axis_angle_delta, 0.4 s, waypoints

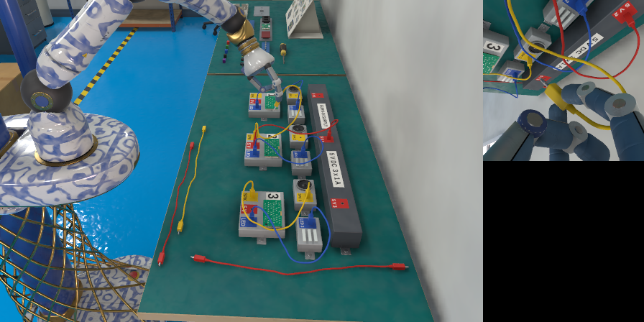R 621 187 238, 52 -38 -77, 85 22 47, 18, tips 0 28 101, 11 0 145, -11 0 145. Base. Camera 580 -827 780, -5 79 -61, 100 5 -2

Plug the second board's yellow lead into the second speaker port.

position: 6.2 7.6 1.2; rotation: 0.58 -0.78 -0.26 21.5; gripper: 1.7; thumb: 0.0 0.0 0.1; index: -2.1 -0.4 -1.2; middle: 2.1 -0.4 -1.2
base: 0.0 0.0 0.0
